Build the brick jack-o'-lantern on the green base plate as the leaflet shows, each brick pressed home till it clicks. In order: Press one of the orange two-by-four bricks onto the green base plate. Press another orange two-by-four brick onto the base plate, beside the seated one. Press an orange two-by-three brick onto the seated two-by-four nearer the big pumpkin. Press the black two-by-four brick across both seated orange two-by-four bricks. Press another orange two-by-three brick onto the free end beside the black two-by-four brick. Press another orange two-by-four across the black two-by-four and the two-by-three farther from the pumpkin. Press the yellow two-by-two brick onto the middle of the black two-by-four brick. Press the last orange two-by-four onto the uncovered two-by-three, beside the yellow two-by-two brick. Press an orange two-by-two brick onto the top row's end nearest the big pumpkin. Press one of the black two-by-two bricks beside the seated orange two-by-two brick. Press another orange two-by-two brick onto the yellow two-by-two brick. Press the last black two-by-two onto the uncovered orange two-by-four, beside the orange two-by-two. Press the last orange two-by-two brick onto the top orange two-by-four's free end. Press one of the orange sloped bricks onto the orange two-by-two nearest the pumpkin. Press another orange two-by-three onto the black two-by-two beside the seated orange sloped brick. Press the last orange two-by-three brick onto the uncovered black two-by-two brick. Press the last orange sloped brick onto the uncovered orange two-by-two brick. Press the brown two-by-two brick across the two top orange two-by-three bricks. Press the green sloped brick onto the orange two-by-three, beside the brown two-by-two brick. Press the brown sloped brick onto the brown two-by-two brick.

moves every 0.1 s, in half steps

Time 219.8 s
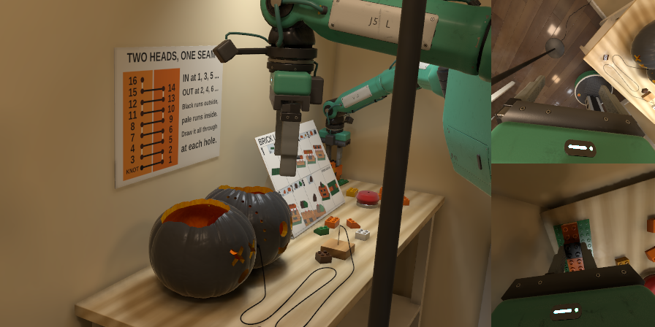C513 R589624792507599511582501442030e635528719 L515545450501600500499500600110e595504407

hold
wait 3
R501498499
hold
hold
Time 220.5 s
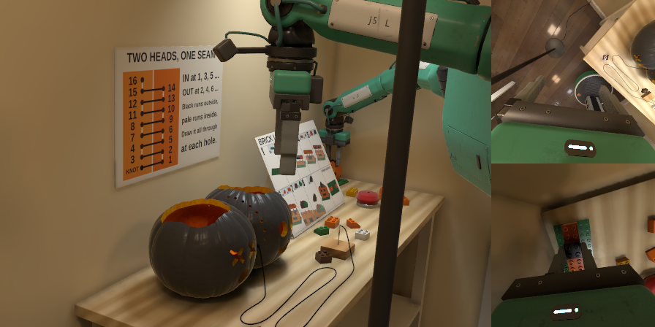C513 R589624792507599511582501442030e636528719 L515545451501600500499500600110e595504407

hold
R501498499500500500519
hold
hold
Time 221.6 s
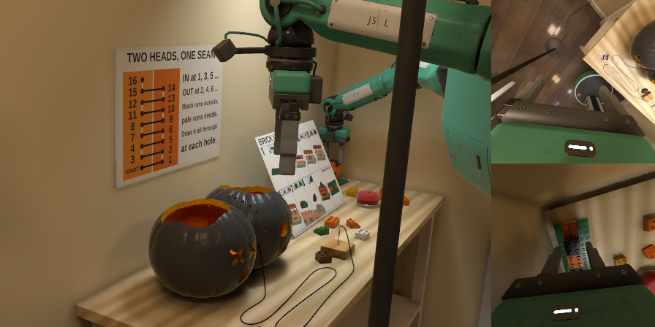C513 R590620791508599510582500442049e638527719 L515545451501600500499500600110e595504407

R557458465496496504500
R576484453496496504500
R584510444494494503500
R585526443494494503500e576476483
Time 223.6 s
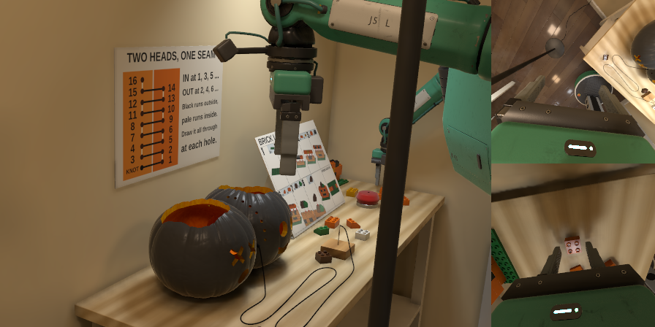C513 R633637762499600500588500452049e676517711 L515545451501600500499500600110e595504407

R501520499
R501514499
hold
hold
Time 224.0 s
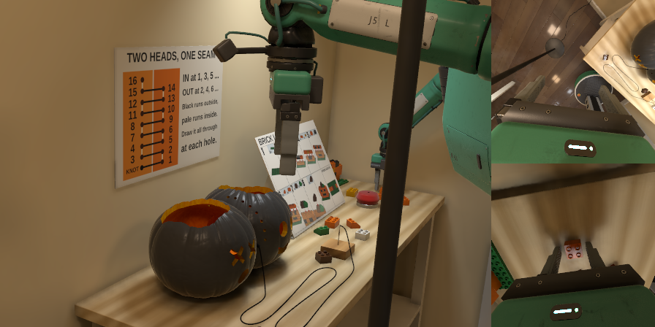C513 R633641762499600500588500452049e674519712 L515545451501600500499500600110e595504407

R501498499500500500460
R501498499500500500460
R501498499500500500461
hold
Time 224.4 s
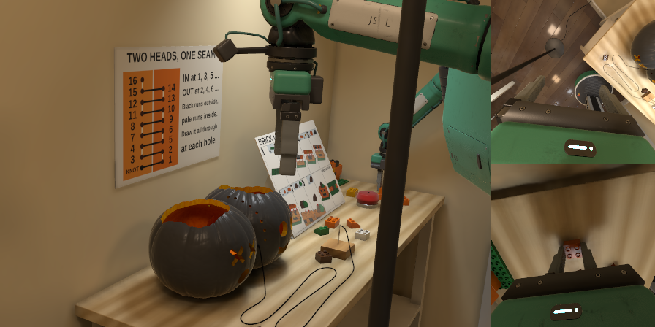C513 R633641762500600500588500452030e674519712 L515545451501600500499500600110e595504407

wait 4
R503498497
hold
R503498497
hold
hold
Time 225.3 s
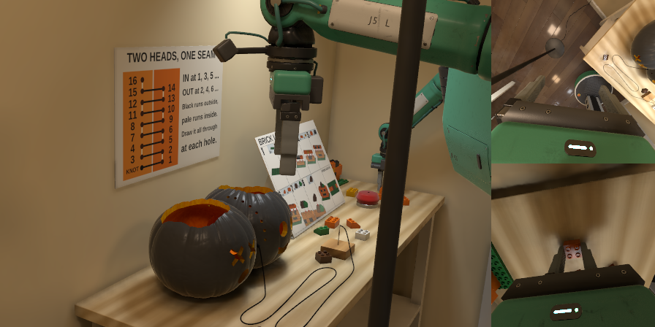C513 R633641762500600500588500452030e674519712 L515545451501600500499500600110e595504407

R501490499
R500482500
R496472504
R486462512
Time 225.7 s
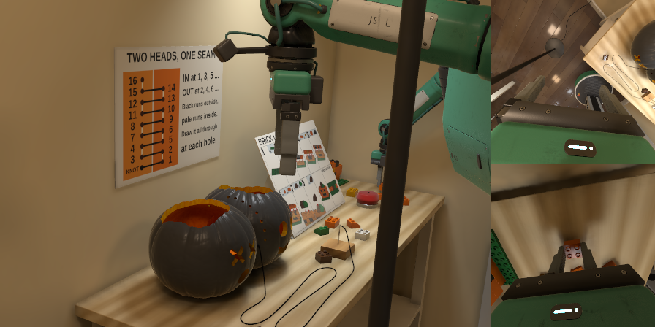C513 R632636763500600500588500452030e675517711 L515545451501600500499500600110e595504407

R469454528500502500500
R452450546500504500500e478508509
R440452556500504500500
R436452561500504500500
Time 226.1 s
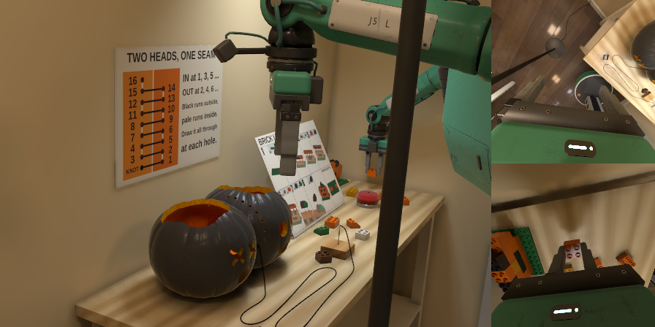C513 R621626773500600499587500450030e671518713 L515545451501600500499500600110e595504407

R435454562501506501500
R435458562501506501500
R435460562500504500500
R435464562500504500500
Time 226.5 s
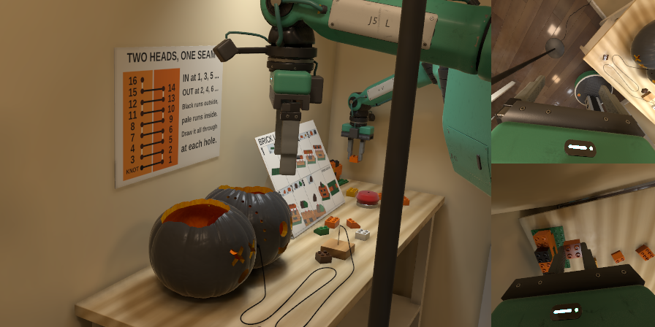C513 R606617788499600499585500447030e656522717 L515545451501600500499500600110e595504407

R439472558501506501500
R446484550
R462502536501504499500
R477514522501504499500
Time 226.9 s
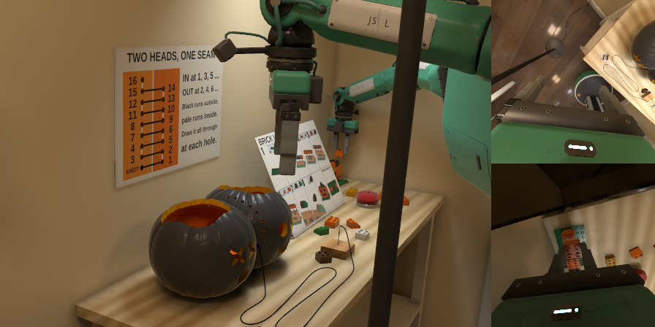C513 R595616797499600499583500444030e636529719 L515545451501600500499500600110e595504407

R491512510
R500502503501502501500
hold
R503496497
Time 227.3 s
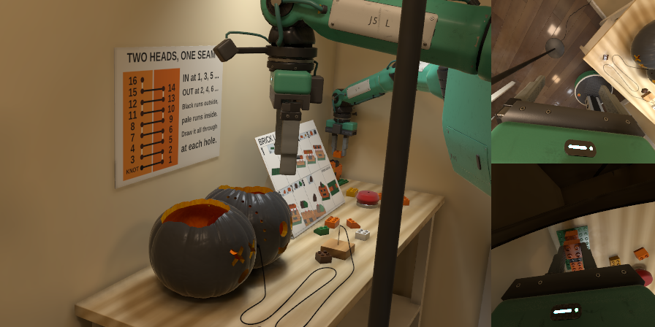C513 R595617799499600499582501443030e631530719 L515545451501600500499500600110e595504407

hold
hold
hold
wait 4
R503496497
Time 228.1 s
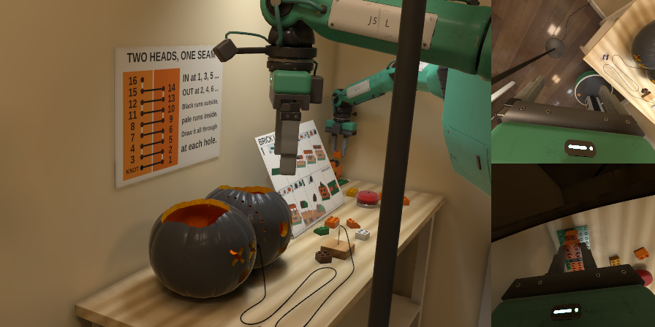C513 R594617798499600499582501443030e631530719 L515545451501600500499500600110e595504407

hold
hold
hold
R500508500
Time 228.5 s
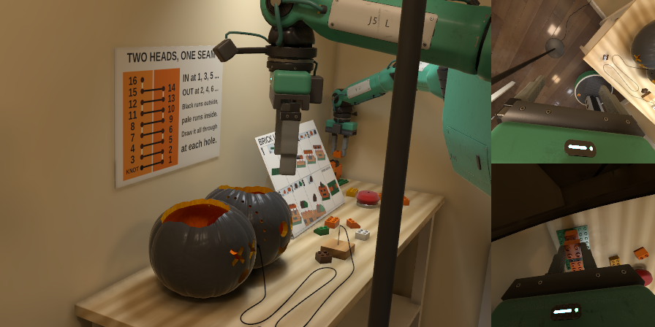C513 R595617798499600499582501443030e632530719 L515545451501600500499500600110e595504407

R497520500
R496524499
R498520496
R501512496501500499500
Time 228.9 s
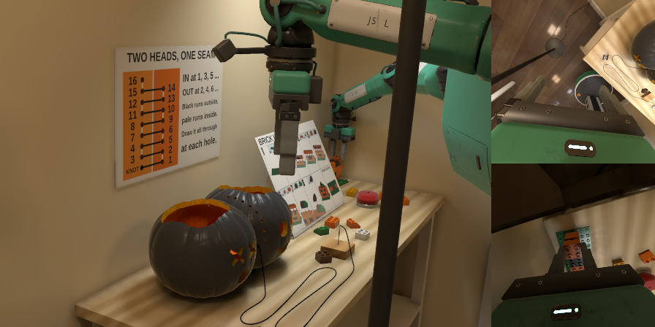C513 R594622798499600499582500443030e627533718 L515545451501600500499500600110e595504407

R501506496
R501504496
R500504497
R500510497
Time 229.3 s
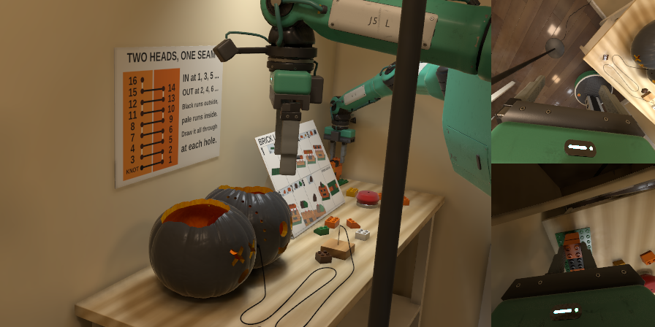C513 R594624798500600500582500443030e627534718 L515545451501600500499500600110e595504407

R501514499
R501518499
R501520499
R501522499
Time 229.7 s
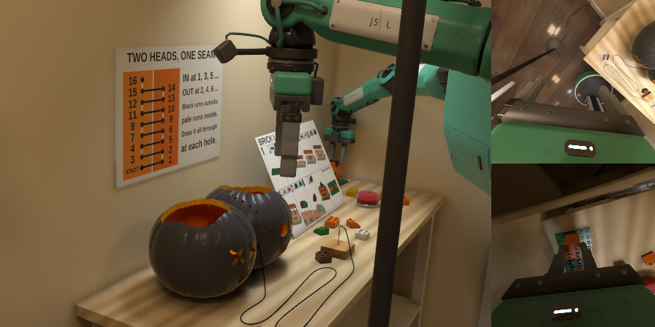C513 R594624798499600500582501442030e624536718 L515545450501600500499500600110e595504407

R500522497499498499500
R500516497
R500510497
hold
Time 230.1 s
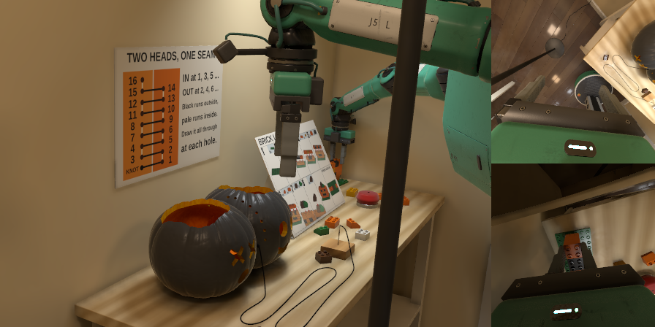C513 R594624798499600500582500443030e625536718 L515545450501600500499500600110e595504407

hold
R503508497
hold
hold
R501500501500500500500
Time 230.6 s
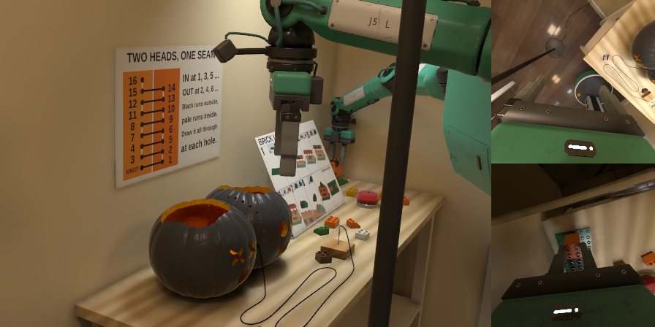C513 R594624798499600500582500443030e625535718 L515545450501600500499500600110e595504407

hold
hold
hold
R501498499
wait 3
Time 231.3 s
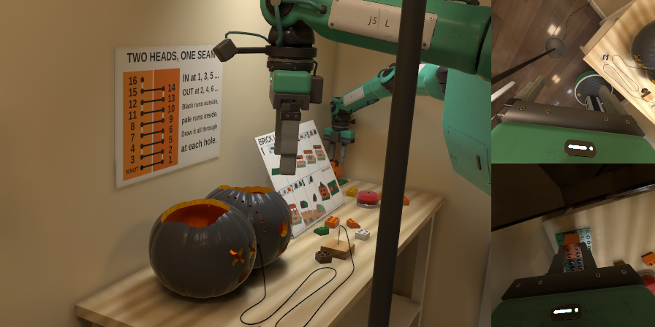C513 R594624799499600500582500443030e625535718 L515545451501600500499500600110e595504407

R501498499500500500519
hold
hold
hold
hold
